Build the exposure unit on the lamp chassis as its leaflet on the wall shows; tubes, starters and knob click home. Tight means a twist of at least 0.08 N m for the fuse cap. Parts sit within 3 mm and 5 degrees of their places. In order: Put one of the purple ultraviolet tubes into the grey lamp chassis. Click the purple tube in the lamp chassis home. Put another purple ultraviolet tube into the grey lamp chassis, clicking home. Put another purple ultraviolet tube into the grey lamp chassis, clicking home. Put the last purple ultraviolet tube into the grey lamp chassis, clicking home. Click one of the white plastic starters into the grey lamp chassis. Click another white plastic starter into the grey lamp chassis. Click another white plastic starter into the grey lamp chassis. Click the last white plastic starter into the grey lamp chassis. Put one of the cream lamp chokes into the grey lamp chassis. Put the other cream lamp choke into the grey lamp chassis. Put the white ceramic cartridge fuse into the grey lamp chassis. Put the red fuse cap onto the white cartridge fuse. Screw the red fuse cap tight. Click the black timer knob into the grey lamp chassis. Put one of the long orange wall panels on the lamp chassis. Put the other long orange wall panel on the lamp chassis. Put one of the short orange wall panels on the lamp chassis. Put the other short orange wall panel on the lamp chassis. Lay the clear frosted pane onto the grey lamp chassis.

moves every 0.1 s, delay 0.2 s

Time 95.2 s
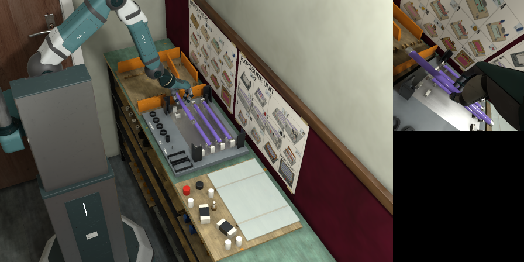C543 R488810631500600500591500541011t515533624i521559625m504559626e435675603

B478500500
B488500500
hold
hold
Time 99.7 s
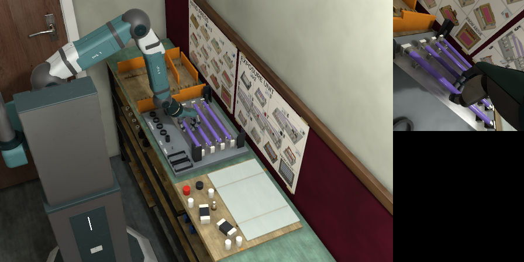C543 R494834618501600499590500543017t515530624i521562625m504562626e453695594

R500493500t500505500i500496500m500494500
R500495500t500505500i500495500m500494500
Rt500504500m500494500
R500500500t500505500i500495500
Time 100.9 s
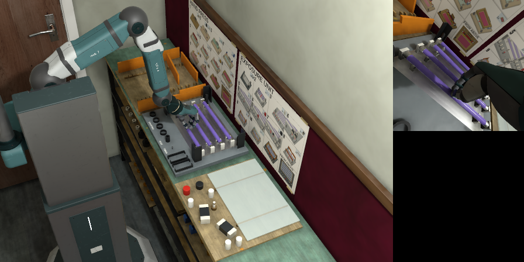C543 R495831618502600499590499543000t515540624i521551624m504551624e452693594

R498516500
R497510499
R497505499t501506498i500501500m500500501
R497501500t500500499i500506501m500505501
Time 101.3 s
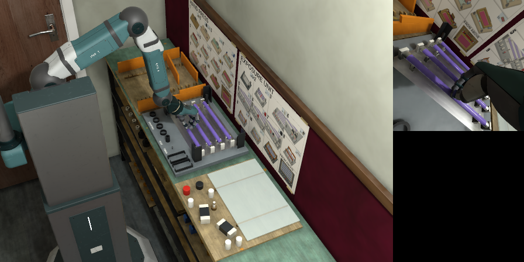C543 R495831618501600499590499543000t515538625i521551624m504550624e452693594

R498500500t500493500i500511501m500511501
R499502500t500490501i500511501m500512501
R499503500
R499504500t500496500
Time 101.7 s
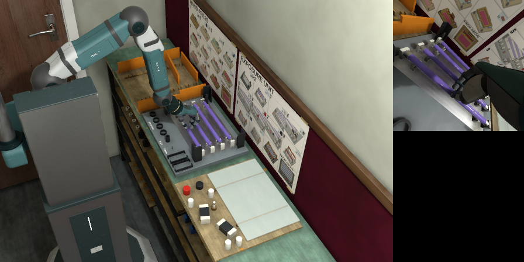C543 R495831617501600499590500543008t515536624i521559625m504558625e452692594

R500505500
R500505501
R500505500
R500504500
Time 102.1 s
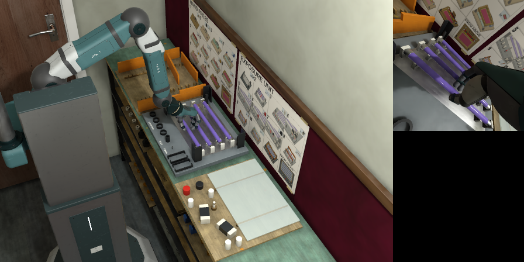C543 R494833617501600499590500543019t515530624i521564625m504564626e452694594

hold
R500501500
Rt500505500i500495500m500495500
hold
Rt500502500i500495500m500494500
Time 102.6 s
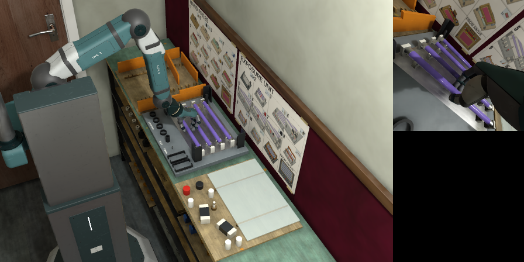C543 R494834618501600499590500543019t515530624i521564625m504564626e453695594

Ri500499500m500499500
Rt500507498i500496499m500498499
Rt501514496i499493497m500496498
Rt502518494i499490496m500495497
R500498500
R500497500m500494498
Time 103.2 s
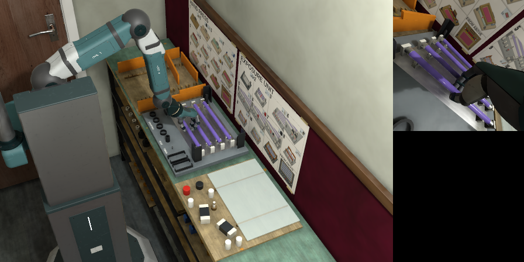C543 R494834618501600499590500543011t515533624i521559625m504559625e453695594

Rt501516495
hold
R500497500
hold
Rt501512497i500493498m500496498
Rt500504499i500498499m500499499
Rt500499500i500501500m500501500
Rt500497500i500503500m500503500
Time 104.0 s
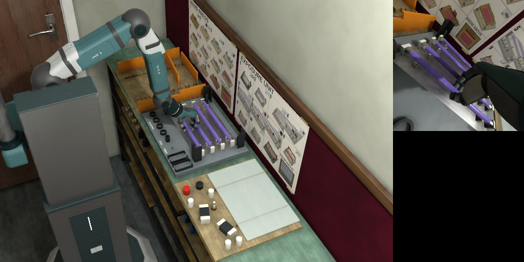C543 R494834618501600499590500543012t515533625i521559625m504559626e453695594

R500499500t500496500i500505500m500505500
Rt500496499i500505500m500506499
Rt500498499
hold
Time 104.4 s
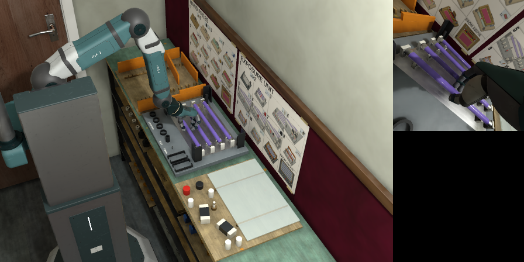C543 R495833618501600499590500543019t515529625i521563625m504563626e452694594

hold
R500496500
R500492500
R500488500
R500486500
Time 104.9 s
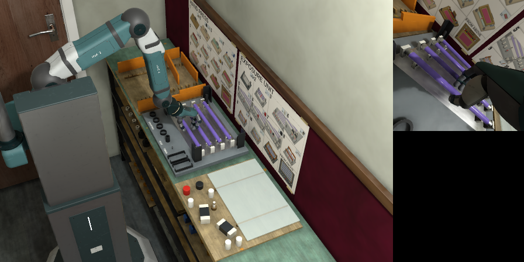C543 R495833618501600499590500543023t515528624i521565625m504566625e452694594

R500487500
R500489500
R499494500
hold
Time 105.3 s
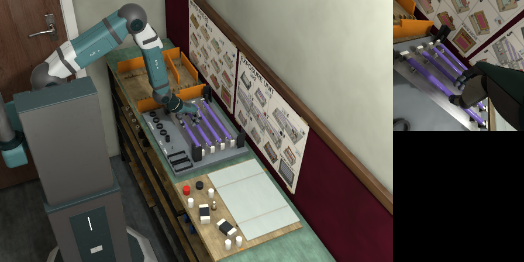C543 R495827618501600499590500543023t515528624i521565625m504566625e450689593

R500500500
hold
Ri500501500
Rt500496502i500506502m501496498
Rt500484503i498519503m501484486
Rt500471501i496531500m502478468
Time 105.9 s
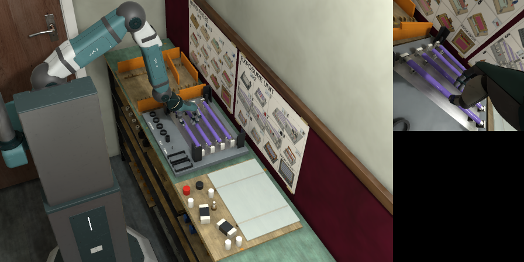C543 R494826618501600499590500543024t515527624i521566625m504566625e450688593

Rt501467497i495531496m502485462
Rt500476496m501495471
Rt500487497i498509497m500498485
Rt500495499m500498493
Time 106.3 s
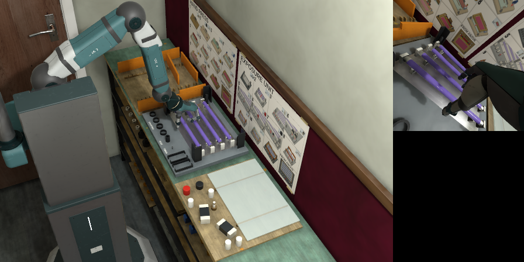C543 R494826618501600499590500543061t515496625i516600625m506544587e450688593

Ri500501500m500500495
hold
hold
R500499500t500501501i500499501
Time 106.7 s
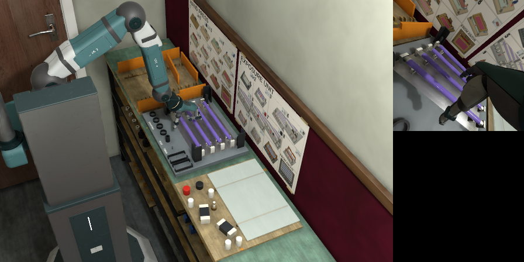C543 R494826618501600499590500543072t515487623i515606623m506543576e450688593

R500497501499498500500t500503501i500497501m500500499
R500494503498496499500t500508502i500493502m500500497
R499489506497494498500t500510501i500494501m501500500
R499485507496492497500t500512500i500491500m500500501
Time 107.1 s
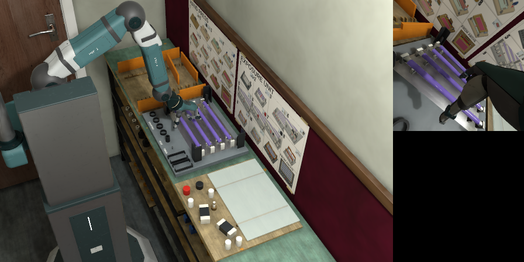C543 R495825618501600498590500544069t515489624i516602625m506544574e449687593

R499483509495490497500t500510500i500494499
R498482509495489497500t500510500i500495499
R499482509495490497500t500512500i500493499
R499484508495491497500t500511500i500490500
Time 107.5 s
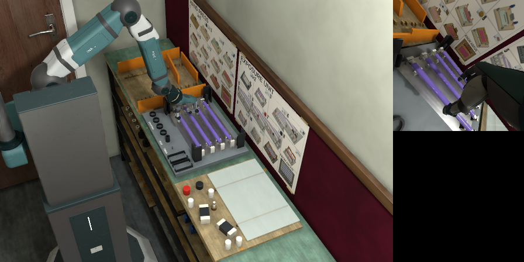C543 R494819621506600492583499555048t515504625i516590626m506544574e446683594

R499488507496493498500t500510500i500490500
R499492505498495498500t500509500i500489500
R500496503499498499500t500508500i500489500
R500498501t500502499i500495499m500500499
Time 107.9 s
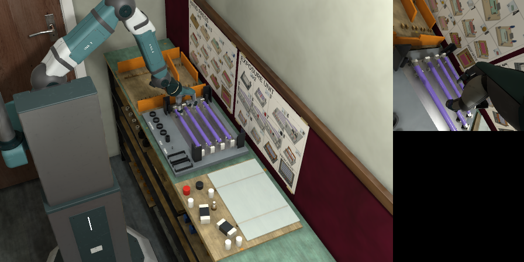C543 R494813624511599487576500565030t515517625i516579626m506544574e442678594

Rt500502500i499496500m500499500
R500500500500500500500t500503499i500495499
Rt501509498i501489498m500500497
Rt500503499i500496499m500501500 B500500499
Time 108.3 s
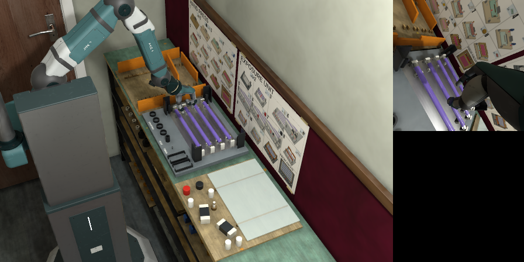C543 R494812624511598487575500566020t515522624i515571626m506543574e441677594

Rt499498501i499503501 B500500492
Rt499496501m500500502 B500500480
B500500467
R500500499i500501500 B500500456
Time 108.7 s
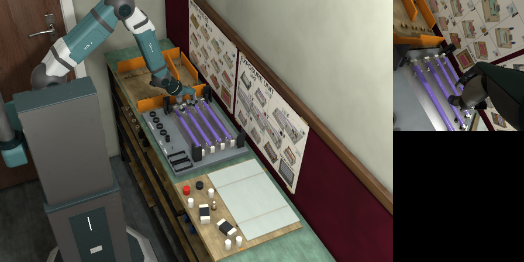C543 R495812622511598487576500565016t515525624i515568625m506544574e442677594

B500500446
B500500437
R501500500 B500500430
B500500425
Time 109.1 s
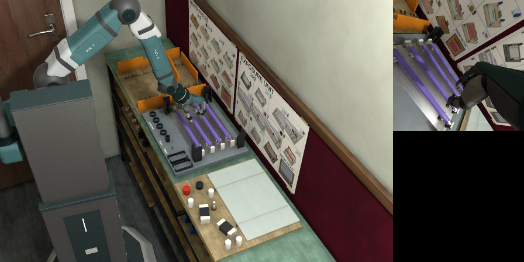C543 R504812607509598485584500554018t515524624i515569625m506543574e447677587

R500500499 B500500422
B500500420
B500500421
B500500424
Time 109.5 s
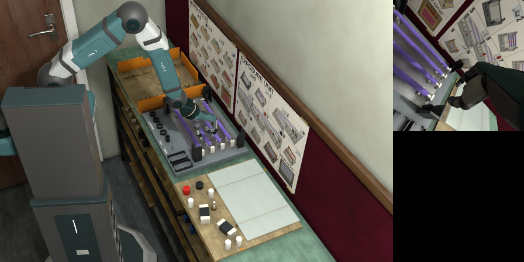C543 R515812579506598483594500534018t515524624i515569625m506543574e454677573

B500500429
B500500435
B500500443
R500500500 B500500454
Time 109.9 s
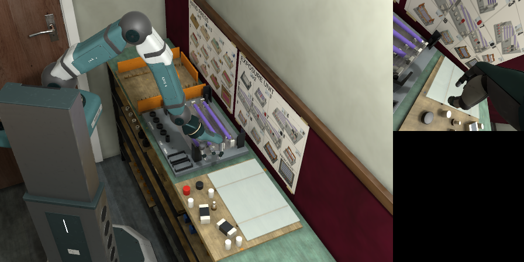C543 R518812551502598483599500512018t515524624i515569625m506543574e458677557

B500500465
R500500501 B500500477
B500500489
R500500501
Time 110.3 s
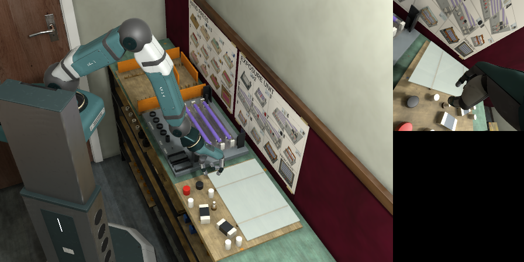C543 R518812534500598483600500500018t515524624i515569625m506543574e458677547

hold
hold
hold
R500505500
R500511501
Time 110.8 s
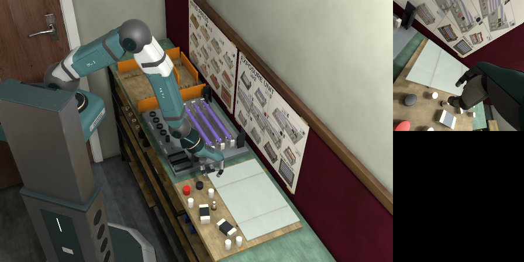C543 R518812533500598483600500499018t515524624i515569625m506543574e458677546

R500519501
R500525501
R500526501
R500523501
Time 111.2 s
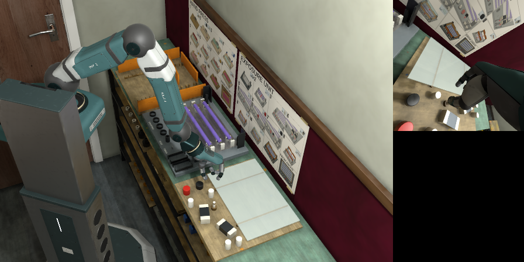C543 R518818533500599483600500499018t515524624i515569625m506543574e461681546

R499516500
R500509499
R500504499
hold
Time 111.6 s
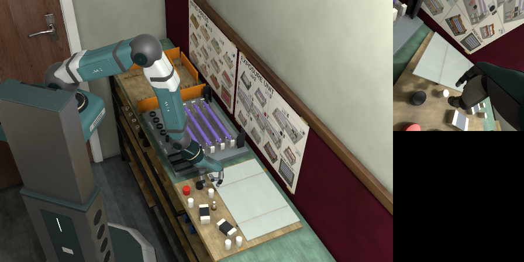C543 R518826533500599483600500499018t515524624i515569625m506543574e465689545

hold
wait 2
R500503501
R500507501
R499512500
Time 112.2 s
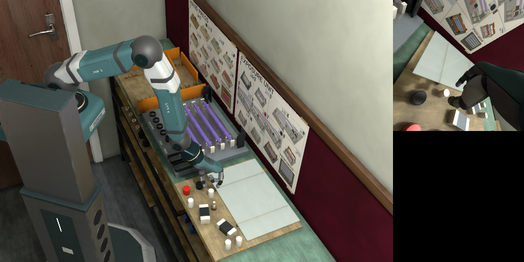C543 R518827533500598483600500499018t515524624i515569625m506543574e466690544

R499516500
R500517500
R500515500
R499511501
